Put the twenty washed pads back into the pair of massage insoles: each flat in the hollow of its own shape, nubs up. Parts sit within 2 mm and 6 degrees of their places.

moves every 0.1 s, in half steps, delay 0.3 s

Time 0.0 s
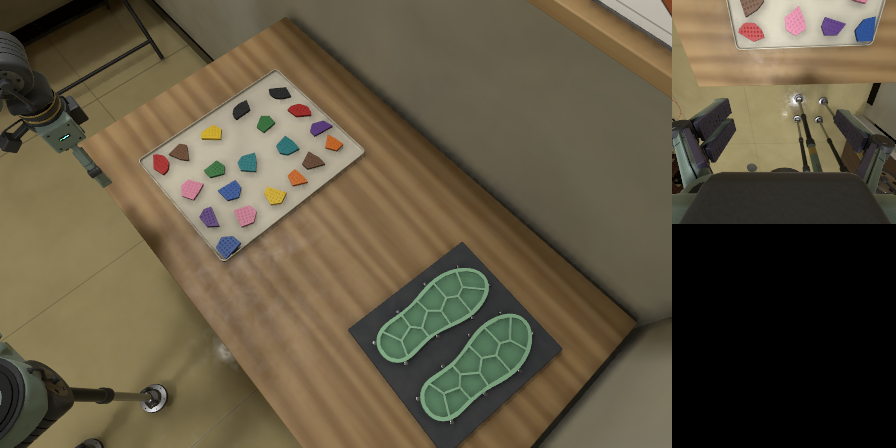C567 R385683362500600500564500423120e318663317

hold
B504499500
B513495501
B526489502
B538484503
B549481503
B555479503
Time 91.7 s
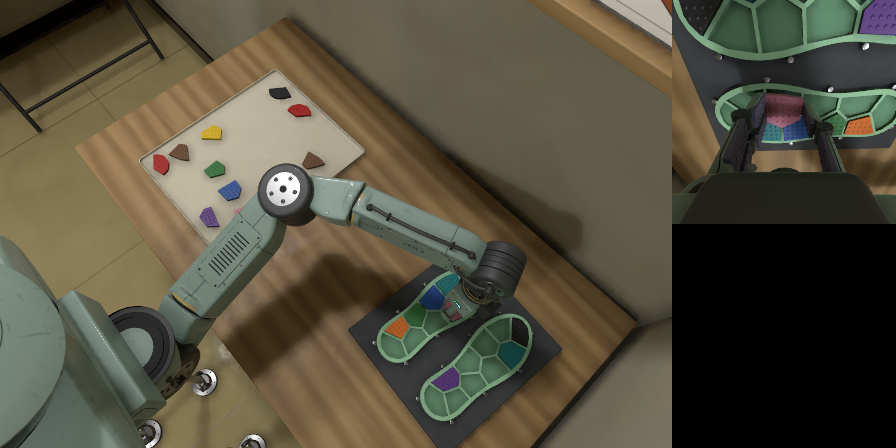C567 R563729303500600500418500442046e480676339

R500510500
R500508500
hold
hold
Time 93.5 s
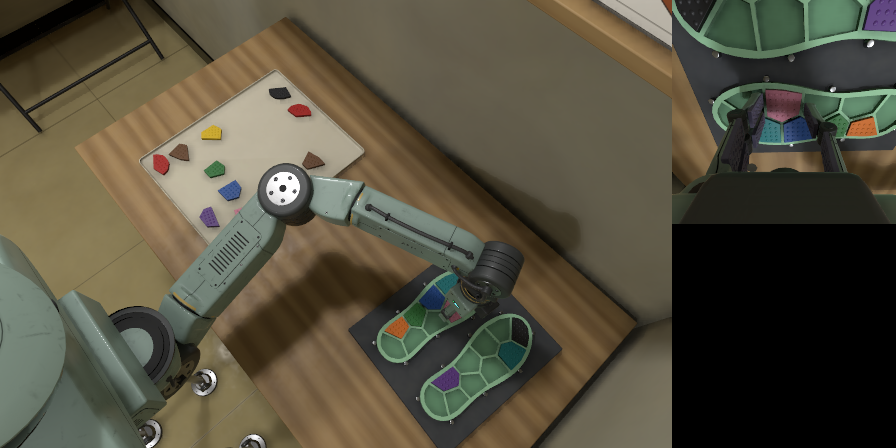C567 R562730304500600500419500442052e479676340

R398498593499458501500e387492553
R399500594499456501500e382490543
R398500596499456501500e380492535
R396500594499456501500e381494525
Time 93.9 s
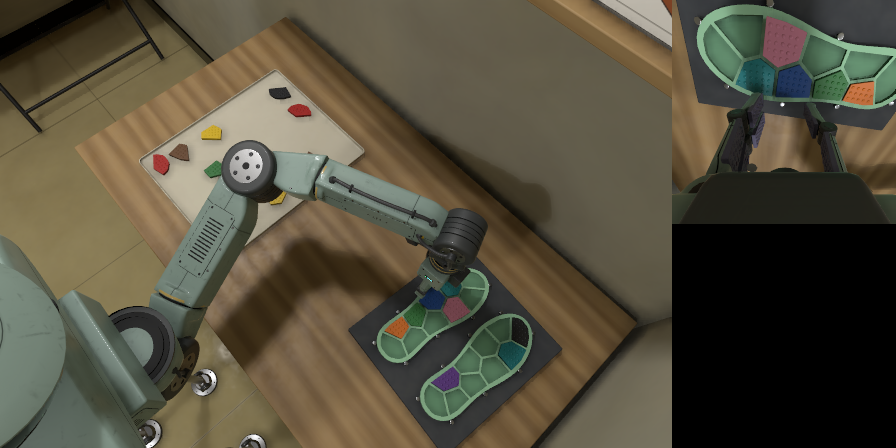C567 R546726318501600501434501425052e462672350

R395500596500456503500e384496516
R398500596500456503500e388494506
R396500597500456503500e388496501
R395500596500456500500e393500494
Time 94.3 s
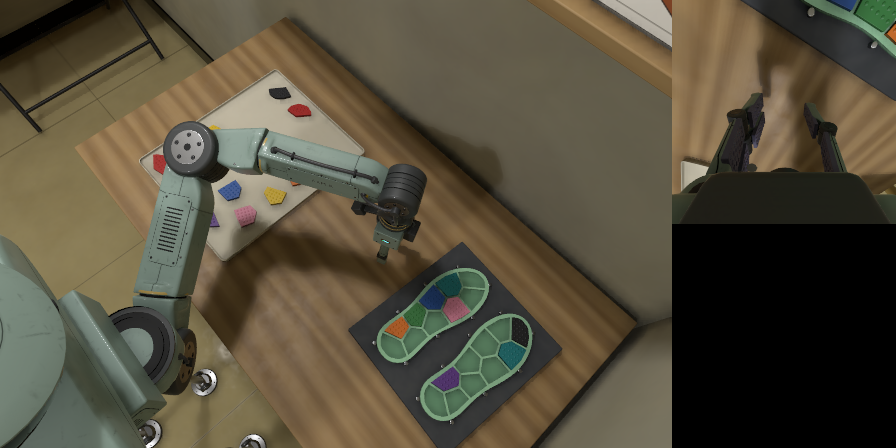C567 R525726338501600500461500408052e436670358

R398500593500456500500e401502488
R398500593500458503500e410502482
R403504590500460503500e422502481
R410510583501462501500e432506483
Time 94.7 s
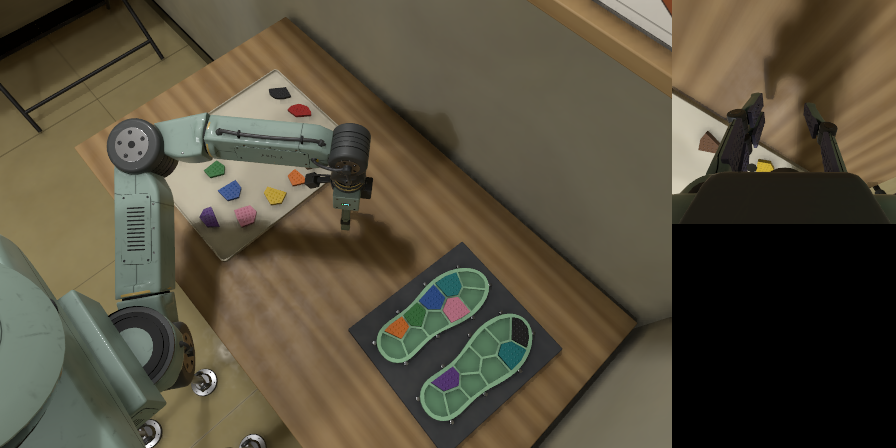C567 R503726358501600500492500400052e413670358

R423516570501466501500e446508486
R440522553501474501500e462510490
R463520534500484500500e477508494
R482512518500492500500
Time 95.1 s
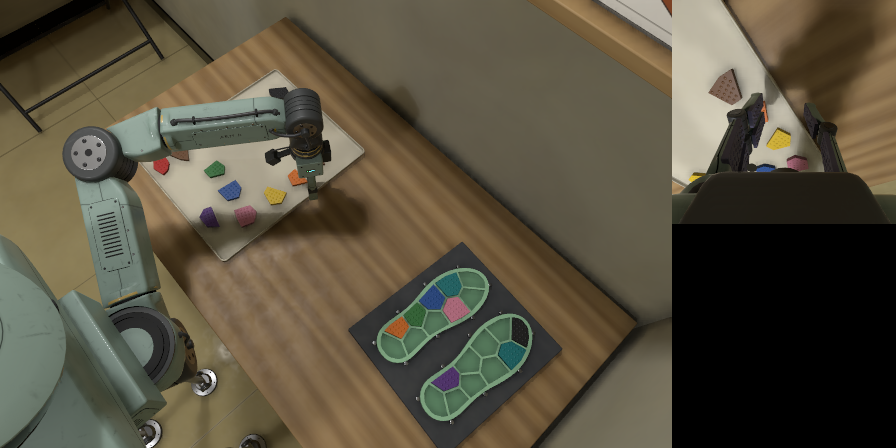C567 R481727378500600500524500403052e393672354

R493506507
hold
hold
hold
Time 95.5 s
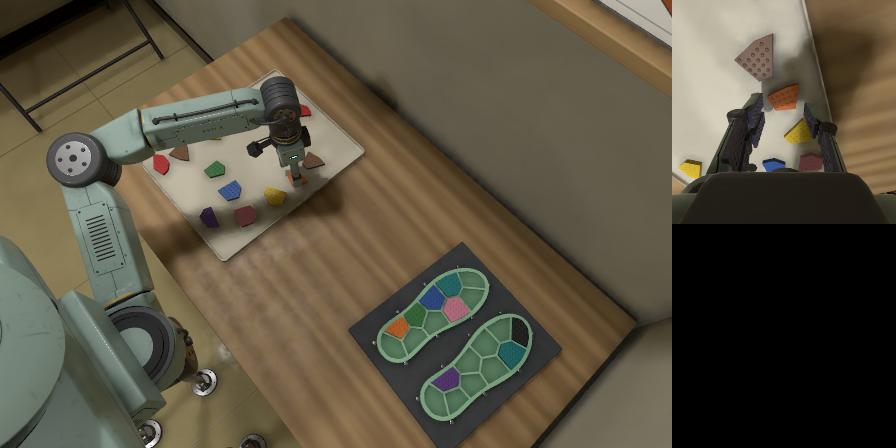C567 R474731385500600500534500406052e389673353

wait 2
R500508500
R500516500500502500500
R501522501
R501520501
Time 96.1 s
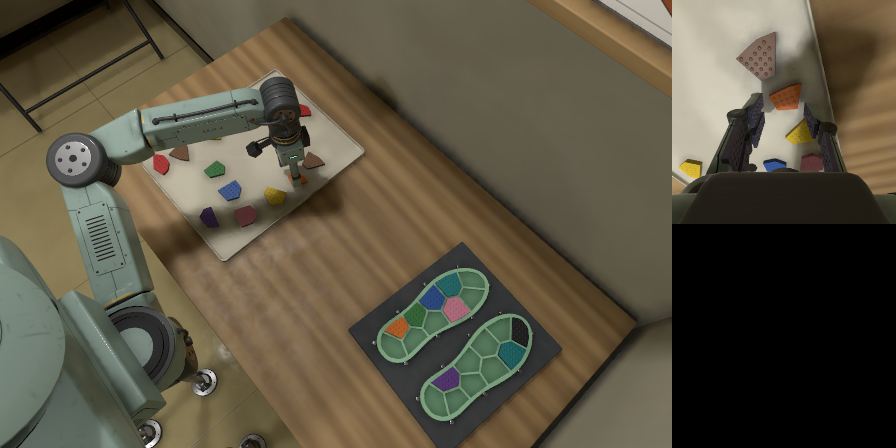C567 R474731385500600500534500406052e389673353

R500514500
hold
R499502501
R500502500500500500483
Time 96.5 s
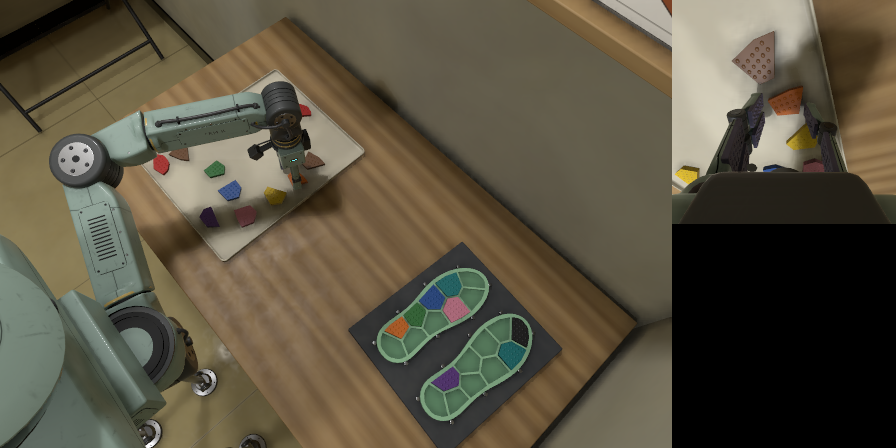C567 R474735385500600500533500406052e389675354

hold
R500500500
hold
hold
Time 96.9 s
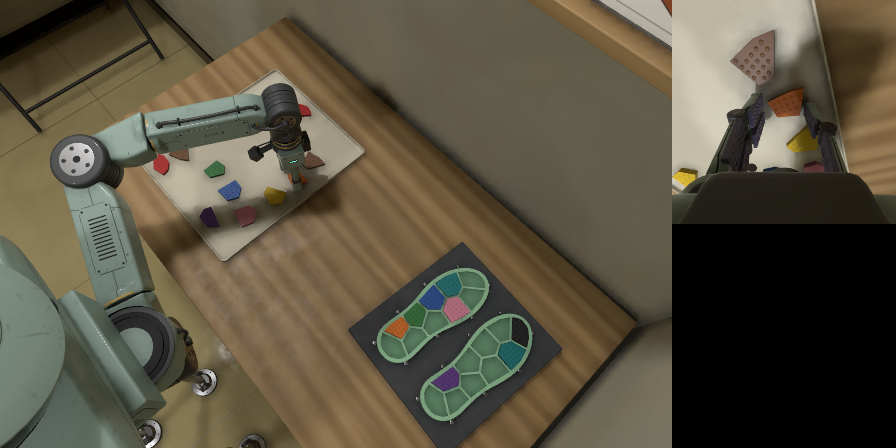C567 R474736385500600500534500406052e389676354

hold
hold
R500500500500500500490
hold
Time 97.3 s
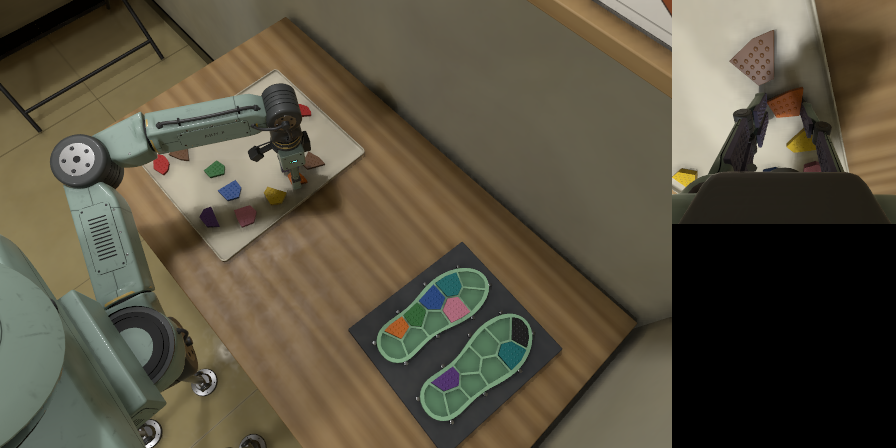C567 R474736385500600500533500406042e389676354

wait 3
R500490500
R501478499
R506462492500504500500e506478494
R514454480500508500500e510470493
